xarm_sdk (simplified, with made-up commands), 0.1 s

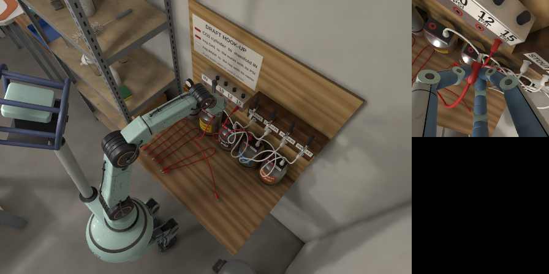R 575 -78 456, 53 -1 -85, 4 -100 4, 6, tips 0 -23 145, 6 1 148, -3 2 147. Base. Camera 4 -505 1444, 36 33 -87, 68 -74 0
arm.set_servo_cartesian([575.2, -78.0, 456.0, 177.4, -31.9, 3.6])
arm.set_gripper_position(34)
arm.move_thumb(0.0, -22.9, 145.0)
arm.move_index(6.1, 0.6, 148.2)
arm.move_middle(-3.0, 2.1, 146.9)
base.move(0.0, 0.0, 0.0)

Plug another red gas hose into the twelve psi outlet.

arm.set_servo_cartesian([605.0, -59.1, 419.3, 179.9, -33.2, -0.9])
arm.set_gripper_position(244)
arm.move_thumb(0.0, 6.5, 128.3)
arm.move_index(-34.9, -20.4, 105.2)
arm.move_middle(33.6, -19.2, 106.1)
base.move(0.2, 0.1, 0.0)
